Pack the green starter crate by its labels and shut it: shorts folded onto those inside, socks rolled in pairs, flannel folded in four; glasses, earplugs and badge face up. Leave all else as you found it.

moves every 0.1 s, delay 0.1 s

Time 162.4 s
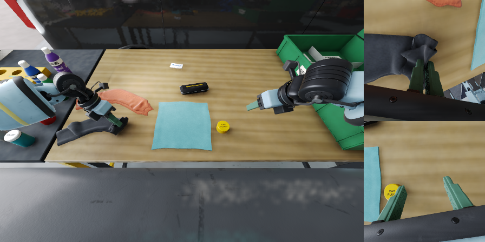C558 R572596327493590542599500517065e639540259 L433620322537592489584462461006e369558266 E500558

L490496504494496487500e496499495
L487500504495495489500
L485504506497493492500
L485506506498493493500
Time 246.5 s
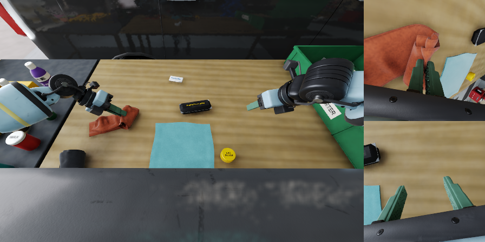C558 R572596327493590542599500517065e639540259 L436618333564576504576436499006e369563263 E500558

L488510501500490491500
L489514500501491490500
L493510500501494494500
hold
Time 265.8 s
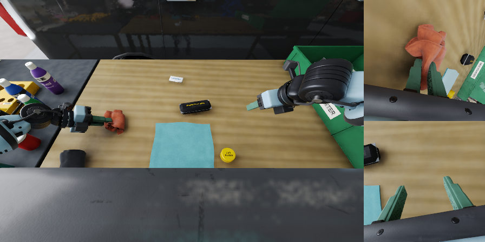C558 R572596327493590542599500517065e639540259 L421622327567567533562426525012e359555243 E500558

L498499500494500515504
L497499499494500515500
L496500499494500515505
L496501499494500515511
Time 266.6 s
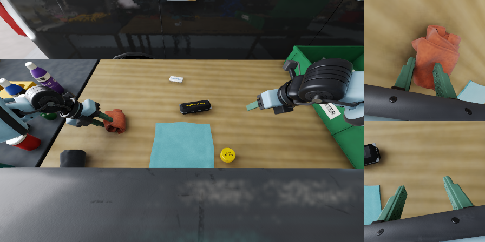C558 R572596327493590542599500517065e639540259 L418623325532593518586463535033e361553252 E500558

L498492500496500511500
L500483501497500508504
L501479500497500507500
L502478500497500507500
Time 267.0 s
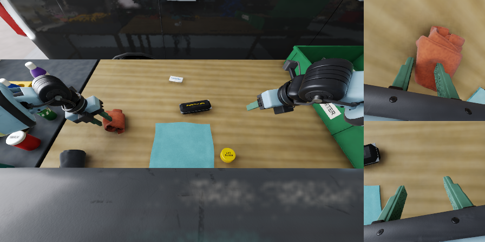C558 R572596327493590542599500517065e639540259 L417619325516598512591480537037e363553258 E500558

L502479501497500508500
L501480501497500507500
L501488500498501504500
L500496500499501501503
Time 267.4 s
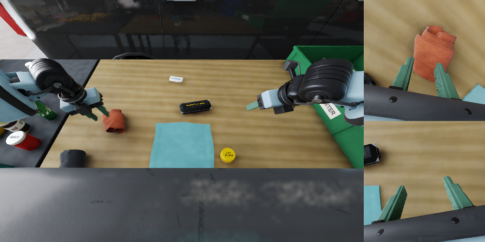C558 R572596327493590542599500517065e639540259 L418610325506600508592492537037e366550263 E500558

L500500500500500500500
hold
hold
hold
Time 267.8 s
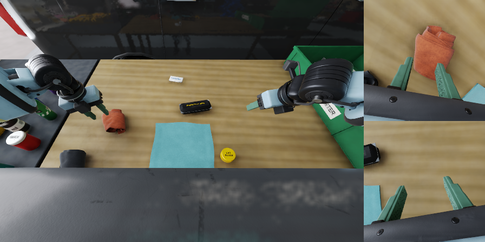C558 R572596327493590542599500517065e639540259 L418609326504600508593493537040e366550263 E500558

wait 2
L493501485499500500511
L486501470498501501523
L483501464
L483501465498501501513
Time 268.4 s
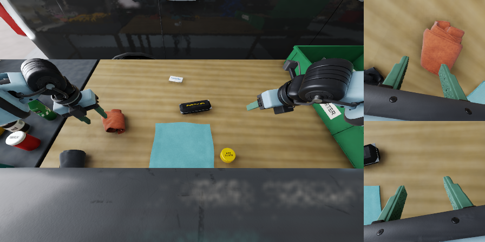C558 R572596327493590542599500517065e639540259 L415609319504600506593494537062e363549258 E500558

L483501466498501501500
L484501466498501501512
L484501465498501501500
L483500465498501501512
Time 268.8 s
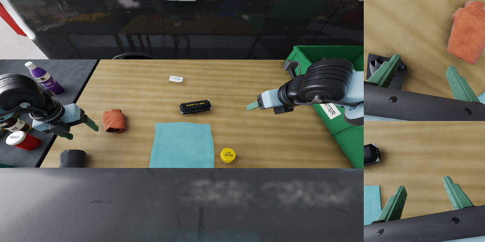C558 R572596327493590542599500517065e639540259 L408609304502600504593496535087e357546243 E500558

L483501465498500501500
L484501466498500501511
L484501466498501501500
L485500468498501501500e500488466
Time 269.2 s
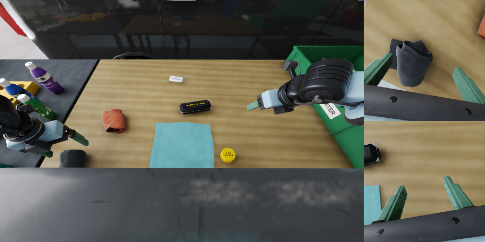C558 R572596327493590542599500517065e639540259 L401610288501600502594499535110e355540228 E500558

L491500480e500495477
L497500494
hold
hold
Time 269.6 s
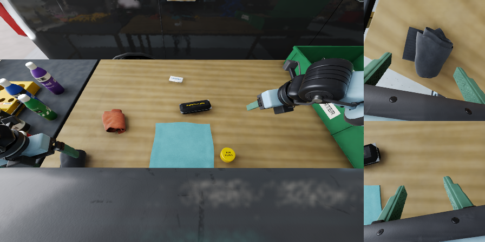C558 R572596327493590542599500517065e639540259 L396610280500600501594500534110e355537218 E500558

L501510500500502500500
L502519499500504500500
L502521500500504500500
L502521501500503500500
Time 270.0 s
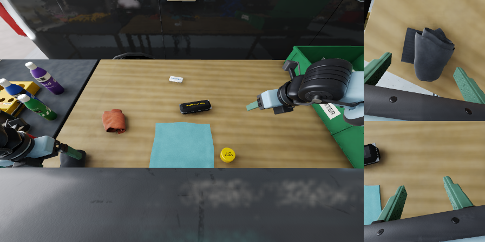C558 R572596327493590542599500517065e639540259 L397614279500600500595500531110e355538219 E500558

L502521500500503500500
L502521500500504500500
L499516499
L496511499
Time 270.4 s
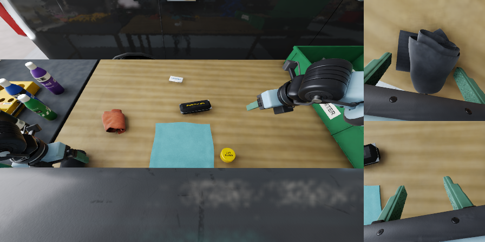C558 R572596327493590542599500517065e639540259 L398623280500600500597500526110e355540223 E500558

L494508498
L495508499500500500497
L496505499
hold
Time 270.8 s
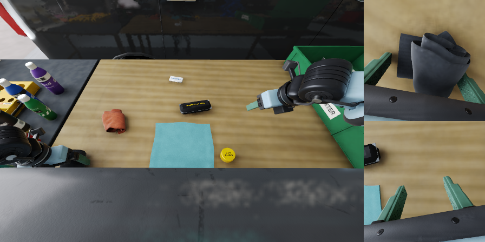C558 R572596327493590542599500517065e639540259 L396628279500600500597500525109e355540223 E500558

L498500500500500500497
L498500500
L498500499500500500497
L498500499
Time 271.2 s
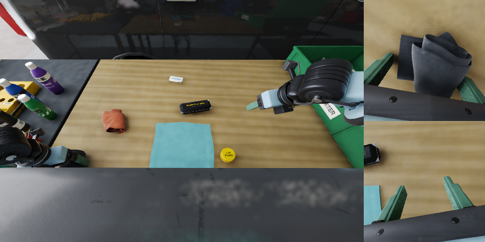C558 R572596327493590542599500517065e639540259 L395628279500600500597500525104e355540223 E500558

L499500500500500500497
L499500500
L499499500500500500497
L498499499
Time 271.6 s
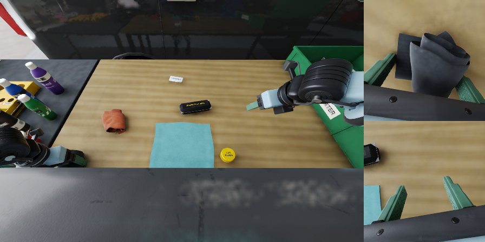C558 R572596327493590542599500517065e639540259 L394628279500600500597500525098e355540222 E500558

L498499499500500500497
hold
L499500500500500500497
L498499500
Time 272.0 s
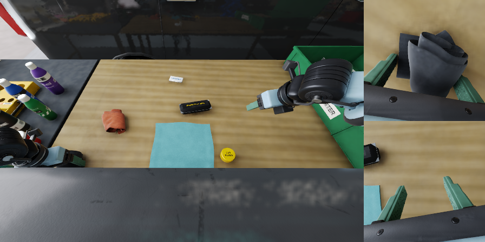C558 R572596327493590542599500517065e639540259 L393628278500600500597500525092e355539222 E500558

L498499500500500500497
hold
L499500500500500500497
hold
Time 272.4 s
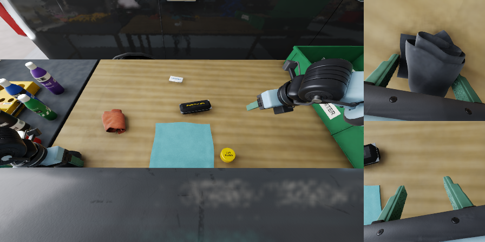C558 R572596327493590542599500517065e639540259 L393627278500600500597500525086e355539221 E500558

L500500500500500500497
hold
L500500500500500500497
hold
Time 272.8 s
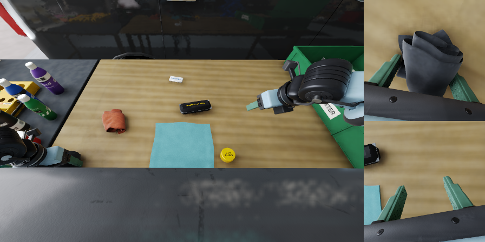C558 R572596327493590542599500517065e639540259 L393627278500600500597500525080e355539221 E500558

L500500500500500500497
hold
L500500500500500500497
hold
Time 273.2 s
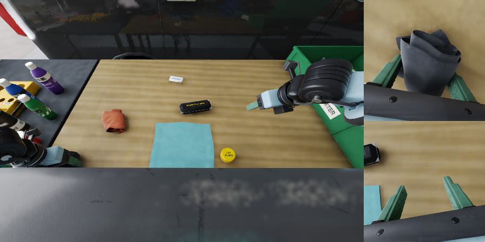C558 R572596327493590542599500517065e639540259 L393627278500600500597500525074e355539221 E500558

L500500500500500500497
hold
L500500500500500500497
hold
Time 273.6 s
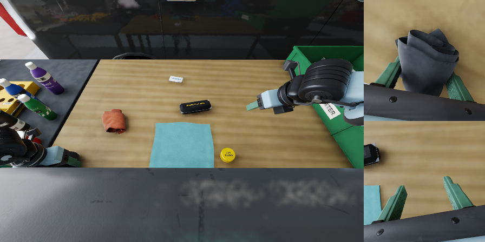C558 R572596327493590542599500517065e639540259 L393627278500600500597500525068e355539221 E500558

L500500500500500500497
hold
L500500500500500500497
hold
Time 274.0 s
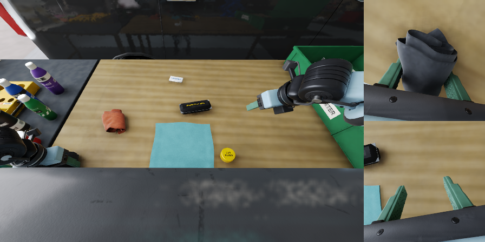C558 R572596327493590542599500517065e639540259 L393627278500600500597500525062e355539221 E500558

L500500500500500500497
hold
L500500500500500500497
hold
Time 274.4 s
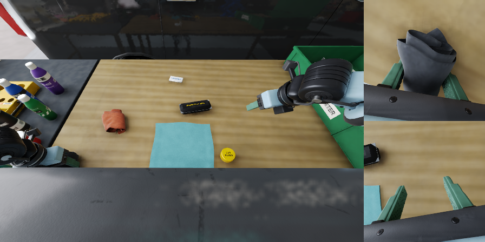C558 R572596327493590542599500517065e639540259 L393627278500600500597500525057e355539221 E500558

L500500500500500500497
hold
L500500500500500500497
hold
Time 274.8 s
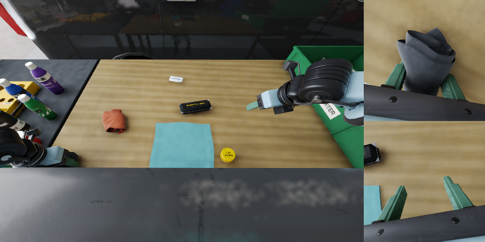C558 R572596327493590542599500517065e639540259 L393627278500600500597500525051e355539221 E500558

L500500500500500500497
hold
L500500500500500500497
hold
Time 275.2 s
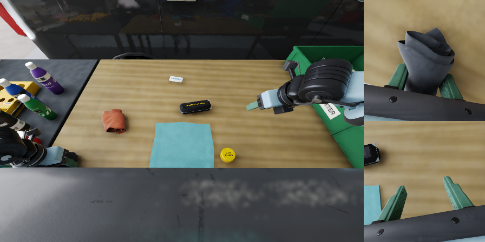C558 R572596327493590542599500517065e639540259 L393627278500600500597500525045e355539221 E500558

L500500500500500500497
hold
L500500500500500500497
hold
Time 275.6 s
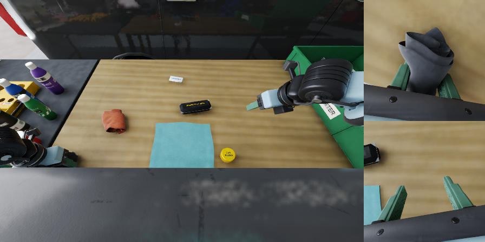C558 R572596327493590542599500517065e639540259 L393627278500600500597500525040e355539221 E500558

L500501500500500500497
hold
L500500499500500500497
L500500500
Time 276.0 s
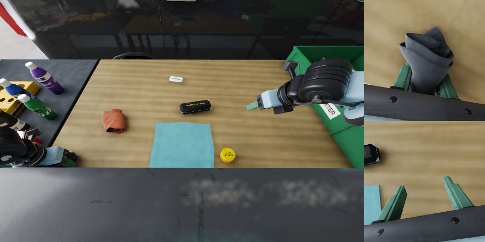C558 R572596327493590542599500517065e639540259 L393627278500600500597500525035e355539221 E500558

L500501500500500500497
hold
L500500500
hold
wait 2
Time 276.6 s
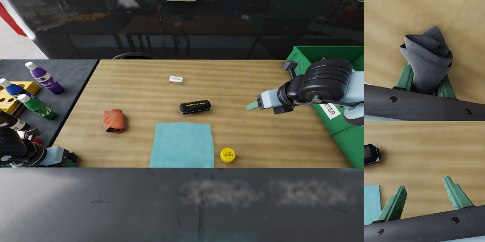C558 R572596327493590542599500517065e639540259 L393627278500600500597500525030e355539221 E500558

L500498500
L500493500
L500489500
L500488500
L501484501
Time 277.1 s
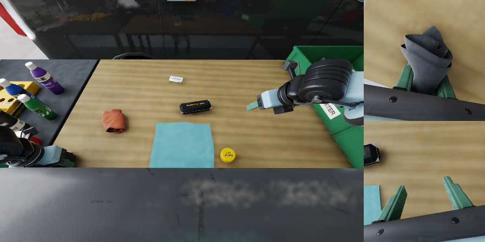C558 R572596327493590542599500517065e639540259 L393625278500600500597500525030e355538220 E500558

L504477502
L505473503
L505472503
L505480502
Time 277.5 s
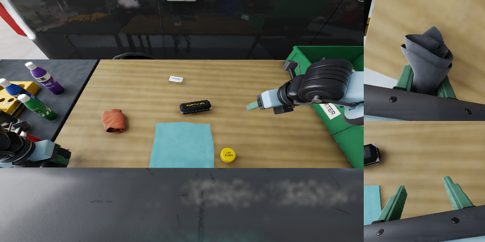C558 R572596327493590542599500517065e639540259 L394615279500600500597500525030e355537218 E500558

L502492500
hold
L500500500
hold
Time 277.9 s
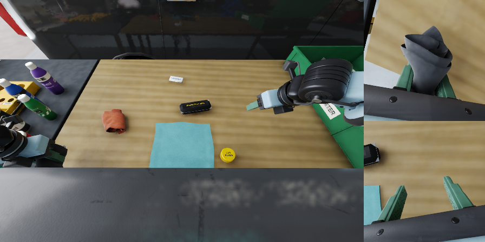C558 R572596327493590542599500517065e639540259 L395610279500600500597500525030e355536217 E500558

R496501501500500500505 L501499501
R480503503498500500500 L507494506501501500500
R465505505496501500505 L513490510501503500500
R458506506496501499500 L514489512501504501500
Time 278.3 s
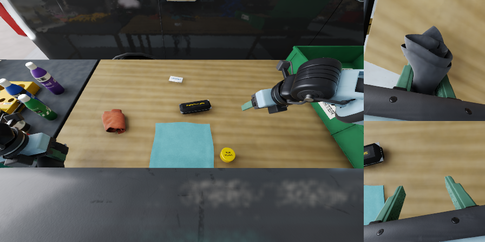C558 R567597328493591540599500517074e637540263 L397608281500600501597500524030e355537219 E500558

R457506506496501499505 L514489512501504501500
R458505505496501500500e466499538 L515488511501503500500
R458505505495501500504 L516488511501503500500
R458505506495501499500 L515488511501503500500
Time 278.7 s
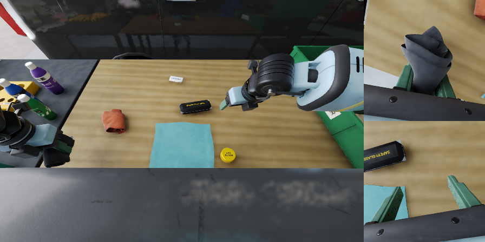C558 R548600330495594534599500515083e624541280 L404603286499600502598500519030e355539226 E500558

R458506506496501499505 L514488512501504500500
R458506506496501500500 L515488512501504500500
R458506505496501500504e461502523 L515488511501503500500
R457506505496501500500e459501521 L515488511502503500500
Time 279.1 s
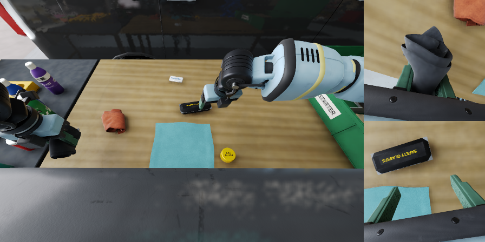C558 R530602333496596527599500513092e607542293 L411597291499600504599500513030e355542235 E500558

R458505505496500500504 L515489511502503500500
R458506505496500500500 L515489511501503500500
R458506506496501500505 L515488512501504500500
R458505506496501500500 L515488511501504500500e506498521
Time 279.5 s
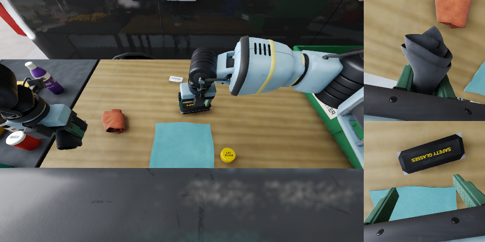C558 R511605335497598521599500513101e589544302 L417592296499600506600500509030e357543244 E500558

R458505505496501499504 L515488511501503500500
R458506505496501499500 L515488511501503500500
R458506505496501500505 L515488511501504500500
R459505506496501500500 L515488511501504500500
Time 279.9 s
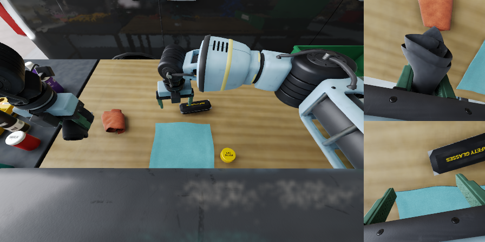C558 R492607337499599514599500511110e569546305 L424587301500600507600500503030e361542253 E500558

R462505505496500500500 L514489510501503500500
R478503502498500500500 L508494506
hold
hold
